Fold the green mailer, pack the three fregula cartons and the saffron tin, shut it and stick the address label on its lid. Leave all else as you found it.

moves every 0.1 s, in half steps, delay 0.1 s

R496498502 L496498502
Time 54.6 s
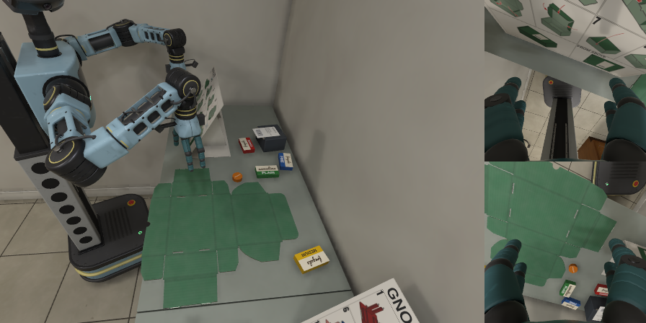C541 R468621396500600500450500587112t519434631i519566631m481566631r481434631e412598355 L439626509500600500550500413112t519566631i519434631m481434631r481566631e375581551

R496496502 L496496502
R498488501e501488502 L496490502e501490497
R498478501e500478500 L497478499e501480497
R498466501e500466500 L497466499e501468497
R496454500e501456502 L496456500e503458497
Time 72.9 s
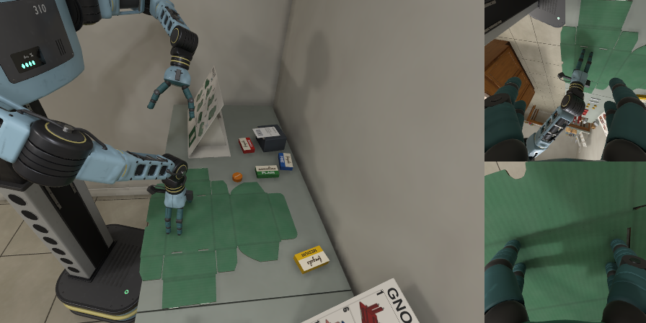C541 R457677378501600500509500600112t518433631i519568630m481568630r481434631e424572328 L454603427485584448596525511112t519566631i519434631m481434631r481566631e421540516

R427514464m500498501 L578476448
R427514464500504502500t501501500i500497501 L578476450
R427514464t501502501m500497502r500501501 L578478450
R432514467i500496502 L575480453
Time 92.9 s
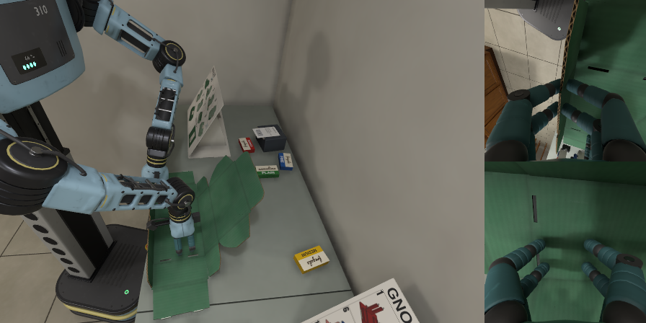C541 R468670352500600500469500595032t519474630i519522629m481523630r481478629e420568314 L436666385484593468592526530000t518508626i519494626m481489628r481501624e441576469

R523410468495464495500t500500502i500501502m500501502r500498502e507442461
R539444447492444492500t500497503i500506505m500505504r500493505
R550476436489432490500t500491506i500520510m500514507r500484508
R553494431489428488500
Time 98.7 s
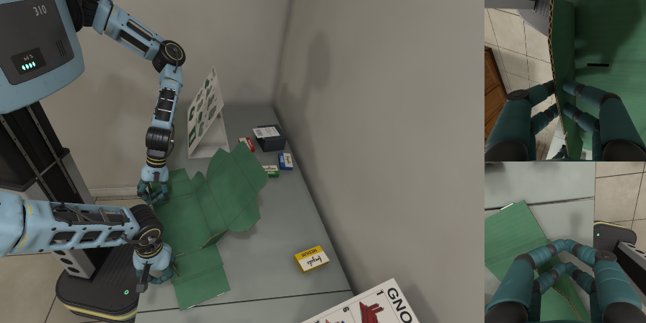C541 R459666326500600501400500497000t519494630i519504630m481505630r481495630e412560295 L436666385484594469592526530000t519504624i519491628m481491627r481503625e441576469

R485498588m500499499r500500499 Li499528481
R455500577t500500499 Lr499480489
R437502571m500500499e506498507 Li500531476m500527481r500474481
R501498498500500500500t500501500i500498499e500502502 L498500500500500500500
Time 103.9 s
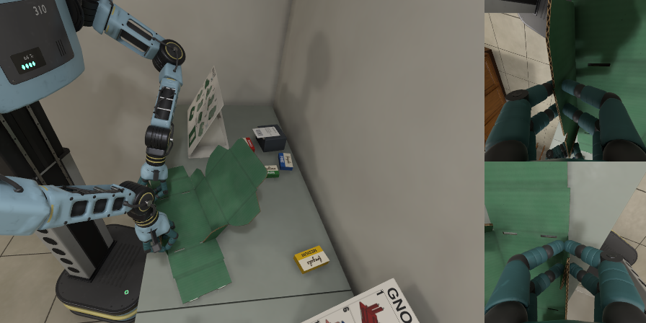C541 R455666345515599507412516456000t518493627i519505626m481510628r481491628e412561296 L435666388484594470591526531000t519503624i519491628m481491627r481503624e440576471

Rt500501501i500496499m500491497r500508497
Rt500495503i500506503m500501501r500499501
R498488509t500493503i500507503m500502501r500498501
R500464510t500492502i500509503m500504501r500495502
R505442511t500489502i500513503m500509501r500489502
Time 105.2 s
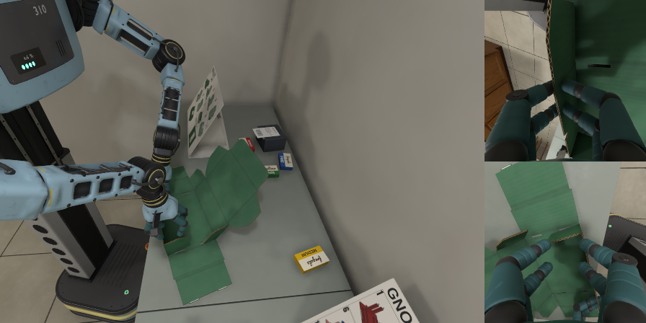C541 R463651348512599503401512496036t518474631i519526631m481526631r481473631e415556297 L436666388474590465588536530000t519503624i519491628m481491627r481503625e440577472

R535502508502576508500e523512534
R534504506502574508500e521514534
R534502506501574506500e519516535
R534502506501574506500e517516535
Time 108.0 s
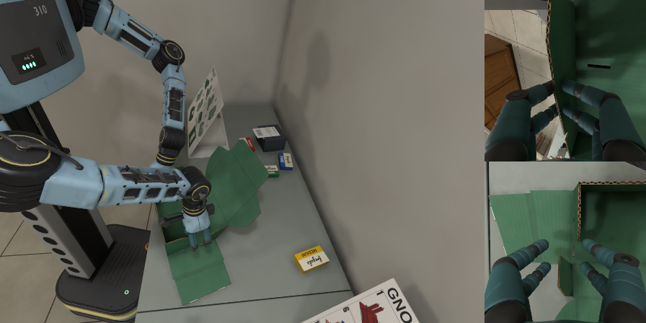C541 R479663348499600499458500591039t518472631i519527631m481527631r481473631e422568316 L437666388470588463586542528000t519503624i519491628m481491627r481504625e439577473

R496532501t500503500i500496499m500496499r500505499
R495514505t500505499i500492498m500492498r500508498
R494502508t500508498i500488497m500488497r500512497
R494500508t500501500i500499500m500499500r500501500
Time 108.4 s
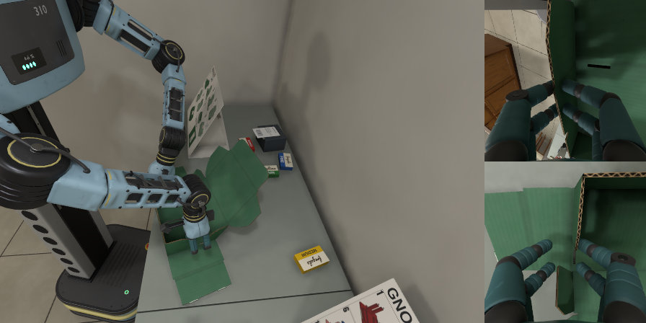C541 R479667348499600499458500591024t518478630i519519629m481519629r481481629e421571319 L437666388470588463586542528000t519503624i519491628m481491627r481504625e439577473

R493498506t500503500i500496500m500497500r500504500
R493498506t500503500i500496500m500497500r500504500
R493498506t500503501i500499502m500499502r500501502
R494498508t500502501i500499502m500499502r500501502
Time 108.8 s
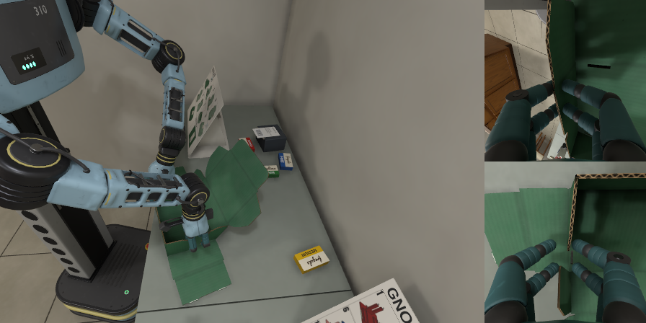C541 R478667349500600499458501591016t518482630i519515629m481516629r481485630e421571318 L437666388470588463586542528000t519503624i519491628m481491627r481504625e439577473

R492498508t500502501i500499502m500499502r500501502
Ri500501500m500500501r500499500 Li499528482m499533469r499479488
R495498503t500503499i500495498m500495498r500506498
Rt500507498i500490496m500490496r500511496
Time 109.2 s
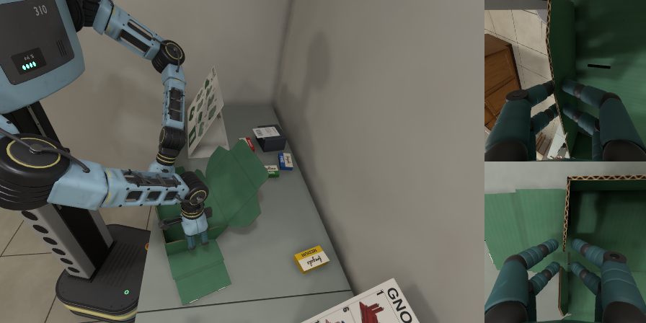C541 R477667350500600499458501591015t518484631i519515631m481516631r481485631e421571318 L437666388470588463586542528000t519503624i519491628m481491627r481504625e439577473

Rt500508497i500487495m500487495r500514495
Rt500505498i500491497m500492497r500509496
Rt500504499i500494498m500493498r500507497
Rr500507497
hold
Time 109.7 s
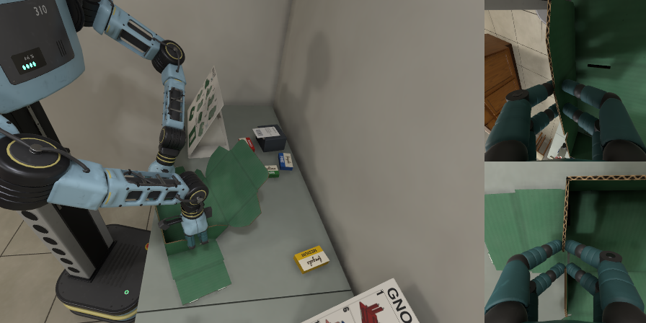C541 R477667350500600499458501591000t518490629i519506628m481508629r481492629e421571318 L437666388470588463586542528000t519503624i519491628m481491627r481504625e439577473

R494504499 Li499527482m499533468r499480488
R491514498i500495498
R487522497
R486528495
R487532497 L496498501
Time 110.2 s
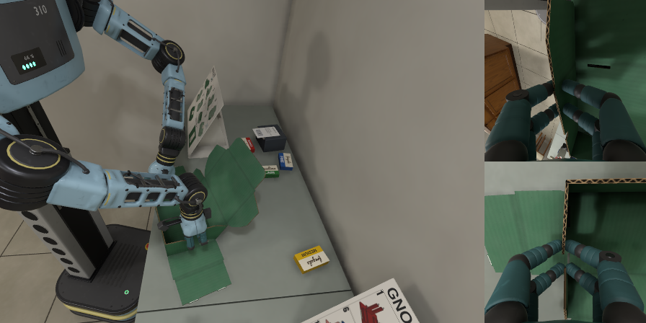C541 R476669350500600499458501591000t518490629i519506628m481507629r481493629e421572319 L437666388470588463586542528000t519503624i519491628m481491627r481504625e439577472

R489534497m500494497 Li499527482m499533468r499479488
R491534498
R494534499
R494530501i500496499
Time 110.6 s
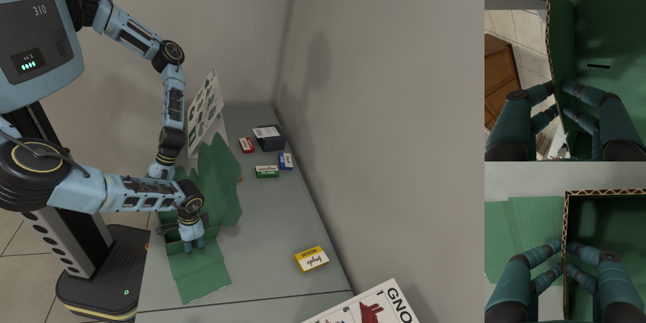C541 R474675349499600499458500591000t518490629i519506628m481507628r481493629e420575321 L436666388470588463586542529000t519503624i519491628m481491627r481504625e439577472

R495522505
R496516507i500495498
Li499527482m499533468r499479487
Li499527482m499533468r499479487
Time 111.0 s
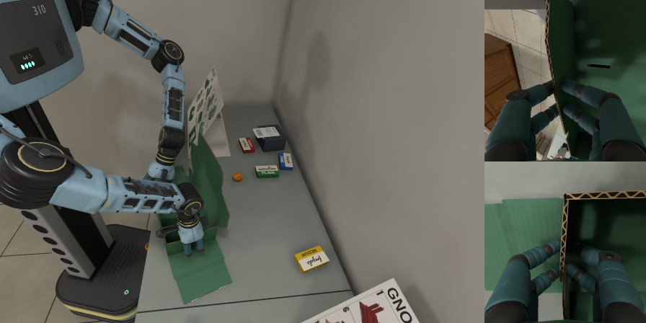C541 R474676349500600499458501591000t518490629i519506628m481507628r481493628e419576323 L436666388470588462586541529000t519503624i519491628m481491627r481504625e439577472

Li499527482m499532468r499478487
Li499527483m499532468r499478488
Li499527483m499532468r499479488
Lt500492496i499521488m499529474r499484492
Lt500495498i499516492m499524481r499489496
R495514505 L500480500t500498499i499508496m499513492r499494498
L500452500t500500499i500500499m500499500r500499500
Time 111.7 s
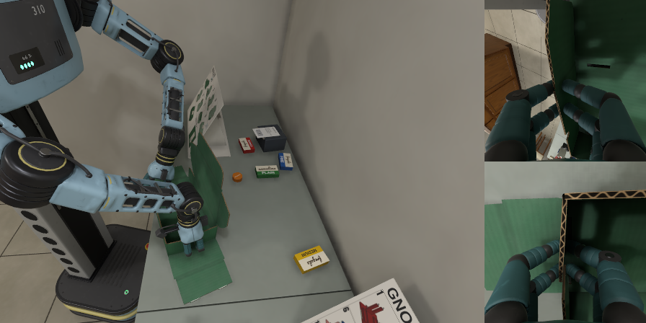C541 R474677349500600498458502591000t518490629i519505628m481507628r481492628e419576323 L436666388470588462586542529000t519503624i519490629m481491627r481505626e439577473

L502438526507496494500t500502500i500498500m500498500r500501500
L504442565521488485500t500503500i500496500m500496500r500502499e515444554
L511460596535480473500r500502499
L519480604544472462500m500499499
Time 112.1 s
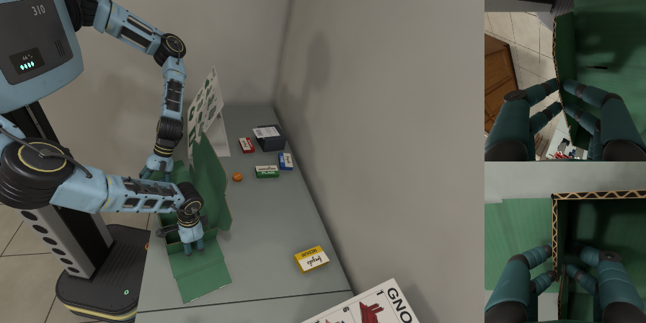C541 R474677350500600499458501591000t519491628i519506628m481507628r481493628e420576323 L437657395477592468587534535003t519506624i519486629m481488627r481507626e441569481

L525494603551468457500t500506504i500496501m500497502r500507503
L529500600556466453500t500509505i500495502m500495503r500509504
L533502599556466451500t500511505i500494502m500493504r500510504
L539506600556466451500r500508503
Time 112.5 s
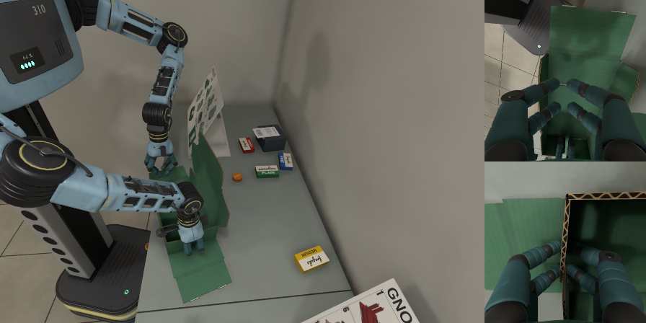C541 R474677350500600498458501591000t519491628i519506628m481507628r481493628e420576323 L441656413505600496583499556014t519513628i519483630m481485629r481514629e442566484

L563516588546472460500t500506502i500497501m500496502
L591532568533482473500r500503501
L590550540517490486500
L560568508509496494500i500501500m500501500r500500501
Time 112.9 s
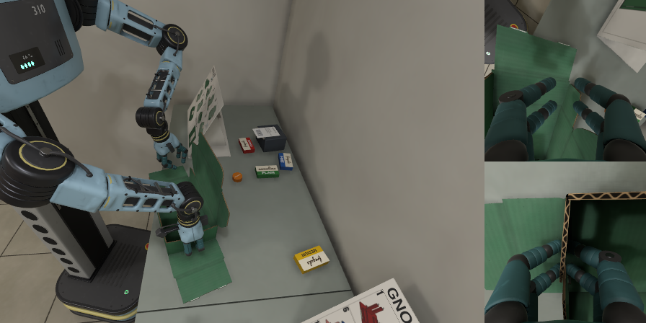C541 R474677350500600498458501591000t519491628i519506628m481507628r481493628e420576323 L453659428524595522570467563024t519520631i519480631m481480631r481520631e442568481

L516570482t500498500i500504499m500504499r500497499e500534449
L483560465t500493498i500512496m500512496r500489496
L459542452t500497500i500505499m500505499r500495499
L447524445t500492498i500512496m500512496r500487496
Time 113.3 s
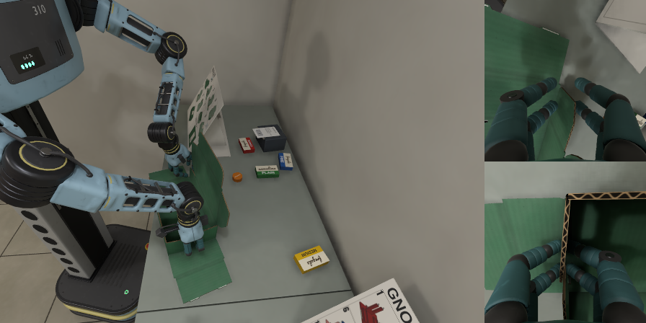C541 R474677350500600498458501591000t519491628i519506628m481507628r481493628e419576323 L456670426525594525569465563015t519517630i519486630m481486629r481516629e442574472

L449512434t500502501i500495502m500495502r500504502
L461506423
L481502416500500498500r500507503
L504498415501500498500r500504501
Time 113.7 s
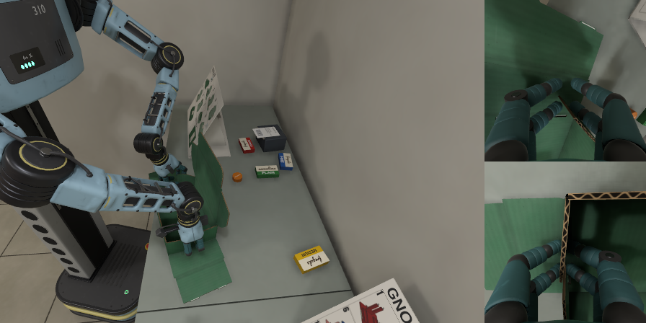C541 R474677350500600498458501591000t519491628i519506628m481507628r481493628e420576323 L448673414526593525569464563016t519517630i519485630m481485630r481518631e440579462

L530496421505502495500
L551496432508502490500
L566496451509500487500r500499500
L577494469507500488500r500498500
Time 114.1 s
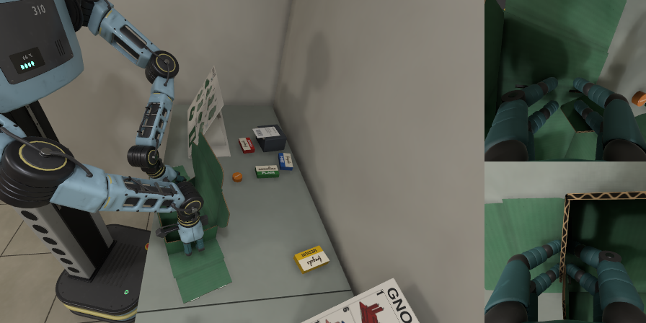C541 R474677350500600499458501591000t519491628i519506628m481507628r481493628e420576323 L454672401529591528568460562019t519518631i519482631m481483631r481521632e438580448

L567494486506500492500
L540496496
L493492506498502500500
L444484516493502504500i500501500m500501500r500498500e516490539
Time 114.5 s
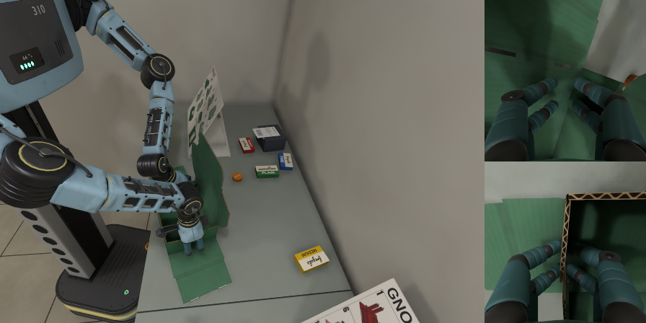C541 R474677350500600499458501591000t519491628i519506628m481507628r481493628e419576323 L463672398533589531566455560019t519518631i519482631m481483631r481517631e438580444

L414474536488502511500t500498500i500504499m500503499r500496499
L409462557486502518500t500494498i500511496m500511496r500488496
L412452569483506523500t500485494i500522490m500522490r500477489
L416442570482512527500t500477488i500534479m500534479r500466478
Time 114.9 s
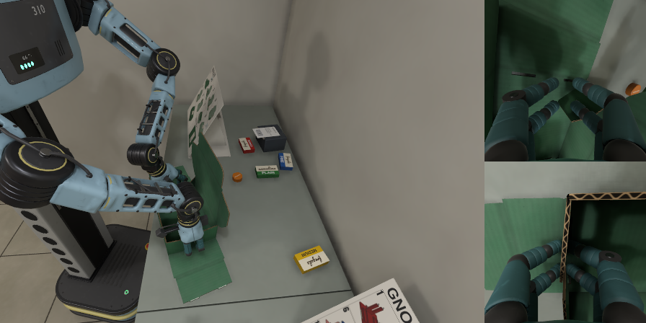C541 R474677350500600499458501591000t519491628i519506628m481507628r481493628e420576323 L450666404527593524570464562010t519514630i519488629m481488629r481511630e442576460

L411444549482516529500t500480489i500528482m500528482r500472481
L403456516481518531500t500504504i500494505m500496504r500504504
L393472485481520531500i500493506m500495505r500505505
L389482468479522532500t500504504i500493505m500495504r500505504
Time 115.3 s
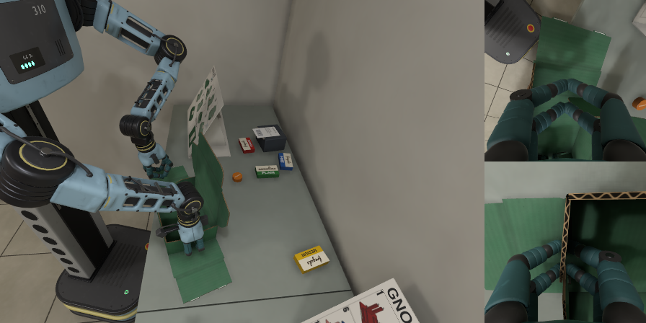C541 R474677350500600498458501591000t519491628i519506628m481507628r481493628e419576323 L434658411513599510580483558000t519509629i519496627m481493628r481506628e442573473

L410490469484518527500t500499502i500498503m500499502r500500502
L448494480t500497500i500502501m500503500r500497500
Lt500495500m500504500r500496500
Lt500495500i500503500m500504500
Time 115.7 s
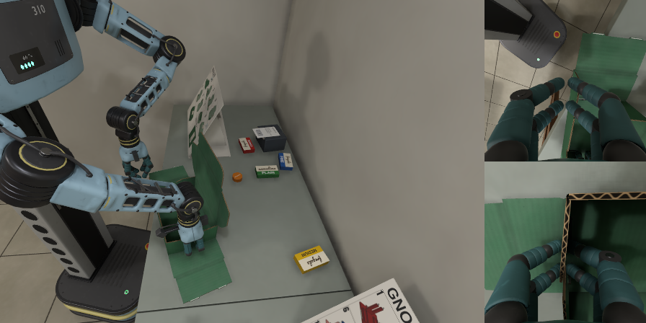C541 R474677350500600499458501591000t519491628i519506628m481507628r481493628e420576323 L420656406501600502586498551001t519509631i519492631m481491631r481507631e441574473

Lt500493497i500510495m500510495r500490495
Lt500482490i500527483m500527484r500472483
Lt500480487i500531479m500530480r500469479
Lt500487493i500521488m500520488r500479488
L502502500t500495498i500511495m500510495r500489495
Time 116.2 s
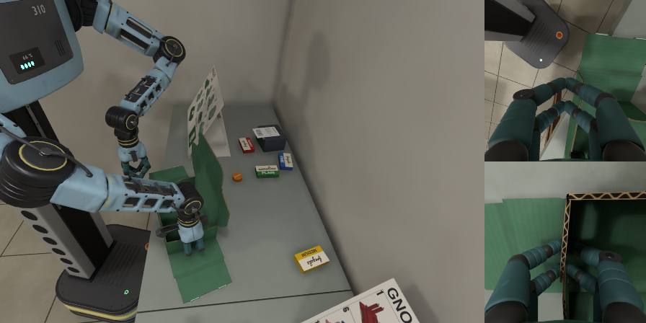C541 R474677350500600499458501591000t519491628i519506628m481507628r481493628e420576323 L419656406500600501586499551000t519505630i519495630m481494630r481504630e441574473

Lt499500500i500503499m500502499r500497499
Lt499500500r500498499
Lt500500499i500503498r500498498
Li500503498m500503498
Lr500497498
L500508500e503496497
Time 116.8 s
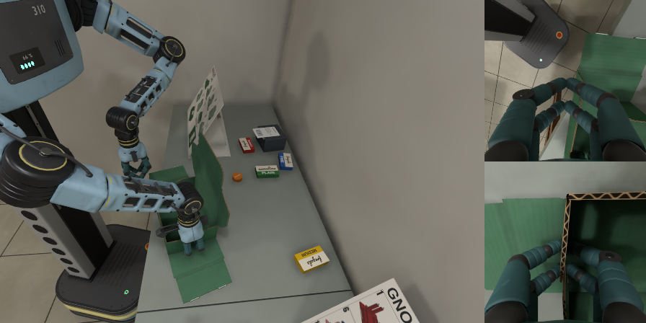C541 R474677350500600499458501591000t519491628i519506628m481507628r481493628e420576323 L420656406500600501586499551000t519508630i519494630m481493630r481506630e441574473

L501544504
L507572511500502500500
L529562526
L554532536
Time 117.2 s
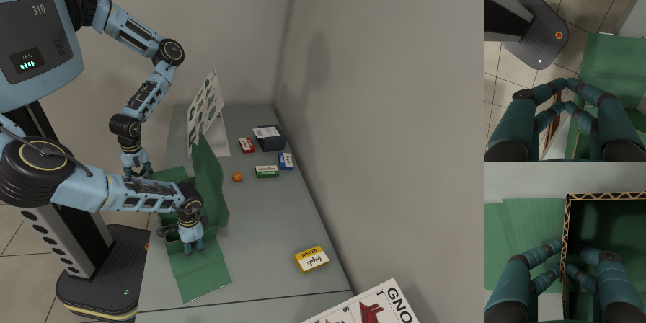C541 R474677350500600499458501591000t518491628i519506628m481507628r481493628e419576323 L421665407500600502587499550000t519508630i519494630m481493630r481506630e440576473

L576510533t500500501i500499501m500500501r500501501
L586502516
L587500487t500499501
L579500460t500497497i500507496m500506496r500494496
